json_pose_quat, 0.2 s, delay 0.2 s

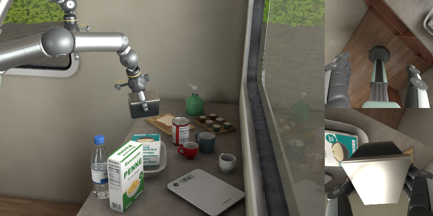R 694 -285 1174, 32 18 -93, 17 96 24, 78, tips 0 -48 145, 23 48 147, 0 48 147, -23 48 147. L 466 43 1348, 0 0 -100, 0 -100 0, 126, tips 0 76 145, 23 -74 147, 0 -74 147, -23 -74 147. Camera 172 -1620 1715, 39 84 -37, 91 -42 0
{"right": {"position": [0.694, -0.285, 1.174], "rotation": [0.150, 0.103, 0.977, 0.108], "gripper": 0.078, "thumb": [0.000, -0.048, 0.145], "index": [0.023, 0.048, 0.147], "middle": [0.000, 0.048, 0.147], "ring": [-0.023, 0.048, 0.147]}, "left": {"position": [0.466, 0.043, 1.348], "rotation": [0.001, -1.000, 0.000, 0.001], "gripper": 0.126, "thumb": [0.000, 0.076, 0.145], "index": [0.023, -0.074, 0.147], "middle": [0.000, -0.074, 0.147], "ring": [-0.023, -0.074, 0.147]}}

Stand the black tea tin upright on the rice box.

{"right": {"position": [0.658, -0.371, 1.165], "rotation": [0.137, 0.158, 0.977, 0.043], "gripper": 0.064, "thumb": [0.000, -0.030, 0.144], "index": [0.023, 0.038, 0.147], "middle": [0.000, 0.042, 0.147], "ring": [-0.023, 0.036, 0.147]}}
